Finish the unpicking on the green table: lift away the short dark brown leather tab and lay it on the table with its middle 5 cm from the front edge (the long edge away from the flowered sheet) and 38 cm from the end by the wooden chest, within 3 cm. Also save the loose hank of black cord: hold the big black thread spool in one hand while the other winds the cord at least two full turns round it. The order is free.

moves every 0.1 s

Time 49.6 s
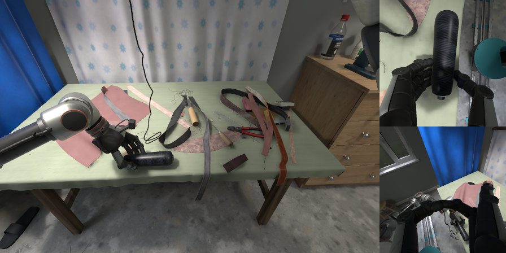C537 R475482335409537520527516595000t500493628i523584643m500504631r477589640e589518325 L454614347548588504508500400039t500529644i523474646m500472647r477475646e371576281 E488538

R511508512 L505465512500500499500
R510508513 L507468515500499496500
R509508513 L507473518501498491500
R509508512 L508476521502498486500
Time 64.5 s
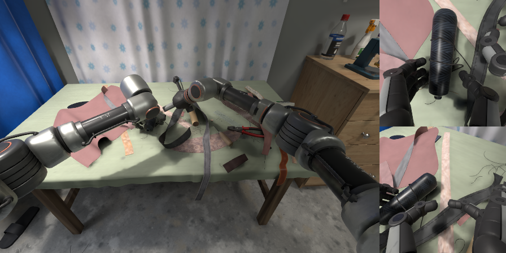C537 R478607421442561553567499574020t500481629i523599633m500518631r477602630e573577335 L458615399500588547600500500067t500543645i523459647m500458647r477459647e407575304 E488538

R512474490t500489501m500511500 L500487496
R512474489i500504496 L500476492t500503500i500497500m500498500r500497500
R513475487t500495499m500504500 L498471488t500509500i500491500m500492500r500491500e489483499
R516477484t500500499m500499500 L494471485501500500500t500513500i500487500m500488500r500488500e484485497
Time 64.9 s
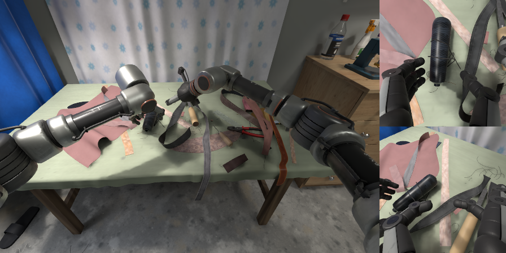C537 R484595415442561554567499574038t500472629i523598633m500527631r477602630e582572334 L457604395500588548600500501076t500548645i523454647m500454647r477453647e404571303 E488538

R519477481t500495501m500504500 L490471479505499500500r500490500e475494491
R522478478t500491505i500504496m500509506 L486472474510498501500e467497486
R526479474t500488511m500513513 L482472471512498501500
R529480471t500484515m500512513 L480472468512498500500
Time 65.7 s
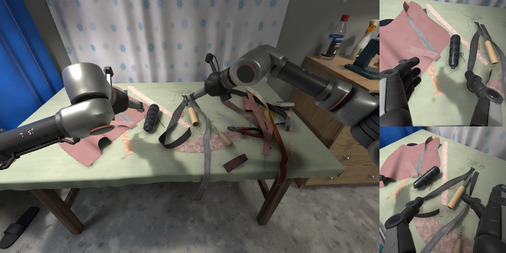C537 R508577392442561554567499574080t500450646i523599632m500548646r477602630e612563324 L444582373496571571600500506092t500556645i523446647m500446647r477446647e379569289 E488538

R517490484t500501499i500504496 L501500500500500500500
R505497495
Ri500504496
hold
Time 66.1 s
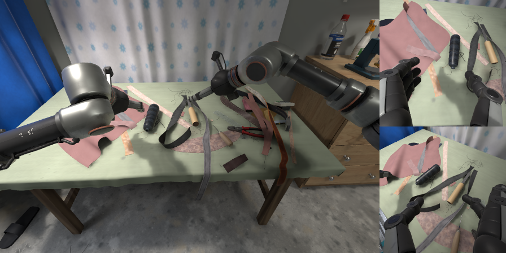C537 R511575389442561553567499574079t500451645i523598633m500548646r477602630e616562321 L444583373496571571600500506092t500556645i523446647m500446647r477446647e378569289 E488538

hold
hold
Ri500504496
hold
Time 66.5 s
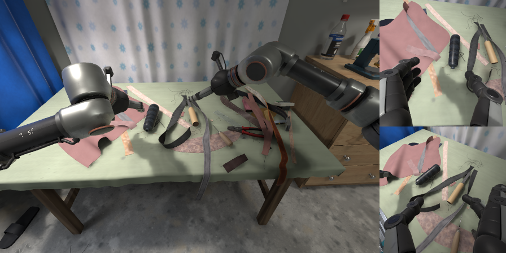C537 R511575389442561553567499574079t500451645i523598633m500548646r477602630e616562321 L444583373496571570600500506092t500556645i523446647m500446647r477446647e378569289 E488538

hold
hold
Ri500504496
Ri500506494
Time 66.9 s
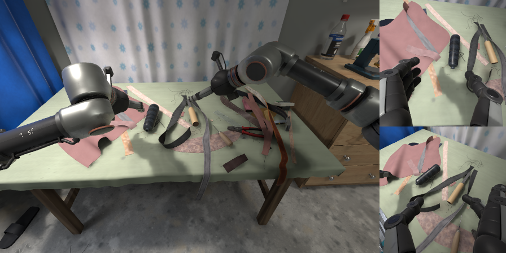C537 R511575389442561553567499574079t500451645i523598633m500548646r477602630e616562321 L444582373496571570600500506092t500556645i523446647m500446647r477446647e378569289 E488538

hold
Ri500504496
Ri500504496
hold
Ri500504496
hold
hold
hold
Ri500504496
hold
hold
hold
Ri500504496
hold
hold
hold
Ri500504496
hold
hold
hold
hold
Ri500504496
hold
hold
hold
Ri500504497
hold
hold
Ri500504496
hold
Ri500504497
Ri500502498
Ri500503497
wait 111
done
